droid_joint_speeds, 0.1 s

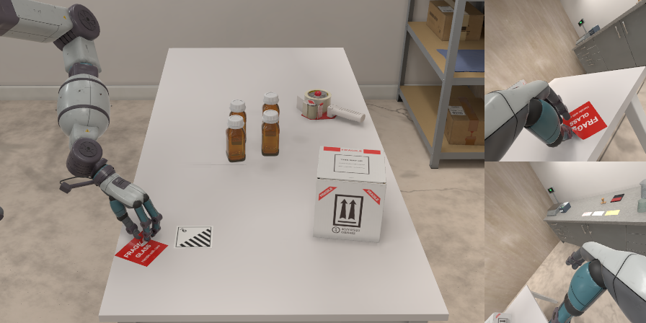R joints 70 28 -23 103 60 -86 83, 768 -61 571, 1 84 -54, 93 -20 -30, 119, tips 21 -14 152, 30 130 154, 6 130 155. L joints -29 63 -6 123 -29 -47 98, 411 464 31, 33 10 -94, -89 -29 -34, 15, tips 22 -41 153, 30 -75 155, 6 -76 154. Torso joints 534. Camera 1593 -358 1051, -61 62 -49, 71 70 0

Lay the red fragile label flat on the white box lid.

[0.00, 0.00, 0.00, 0.00, 0.00, 0.00, 0.00, 0.00, 0.000, 0.000, 0.000, 0.000, 0.000, 0.000, 0.000, 0.000, 0.000, 0.15, 0.24, -0.10, 0.00, 0.58, -0.01, -0.15, 0.87, 0.000, 0.000, 0.000, 0.000, 0.000, 0.000, 0.000, 0.000, 0.000, 0.000]
